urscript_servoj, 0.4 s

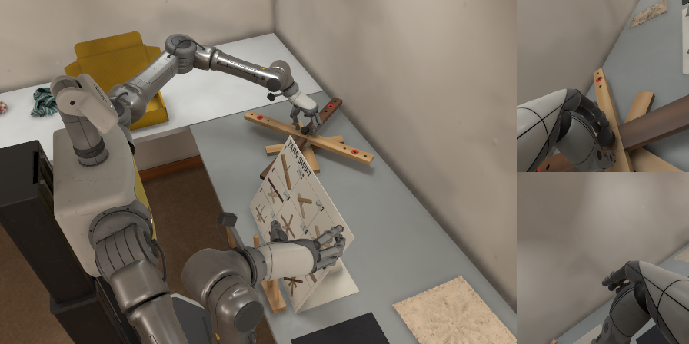R joints 13 62 55 129 -95 92 -93, 422 -368 457, 53 73 -42, 81 -59 0, 104, tips 9 -10 133, 25 112 135, 7 113 135, -11 113 131. L joints 73 67 -83 86 103 -38 -15, 734 342 90, -1 1 -100, -73 68 2, 38, tips 14 -24 134, 26 -78 135, 6 -77 135, -11 -45 65. Torso joints 688. Base. Camera 194 -866 1125, 20 70 -69, 94 -33 -6
servoj([0.2234, 1.0860, 0.9603, 2.2579, -1.6629, 1.6033, -1.6229]) # right
rq_move(0) # right
set_thumb([0.009, -0.010, 0.133]) # right
set_index([0.025, 0.112, 0.135]) # right
set_middle([0.007, 0.113, 0.135]) # right
set_ring([-0.011, 0.113, 0.131]) # right
servoj([1.2766, 1.1716, -1.4515, 1.5051, 1.8020, -0.6638, -0.2660]) # left
rq_move(163) # left
set_thumb([0.014, -0.024, 0.134]) # left
set_index([0.026, -0.078, 0.135]) # left
set_middle([0.006, -0.077, 0.135]) # left
set_ring([-0.011, -0.045, 0.065]) # left
set_torso([0.688])
set_base([0.000, 0.000, 0.0000])

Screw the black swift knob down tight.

servoj([0.2295, 1.0967, 0.9582, 2.2524, -1.6594, 1.6047, -1.6177]) # right
servoj([1.3130, 1.2164, -1.6296, 1.7122, 1.0412, -0.6310, 0.9244]) # left
rq_move(164) # left
set_index([0.025, -0.078, 0.135]) # left
set_middle([0.007, -0.077, 0.135]) # left
set_ring([-0.011, -0.044, 0.071]) # left
set_torso([0.684])
set_base([0.000, 0.000, 0.0007])
